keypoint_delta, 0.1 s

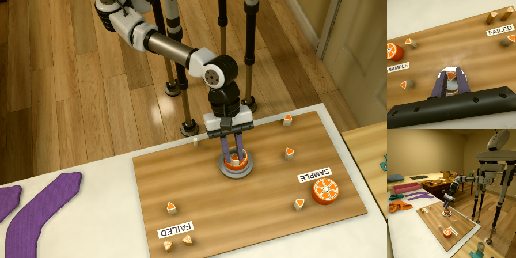R 32 869 441, 12 84 -53, -97 -1 -23, 22. Camera 963, -7 85 52, 100 8 0

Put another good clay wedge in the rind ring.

R499515500497500499506500501
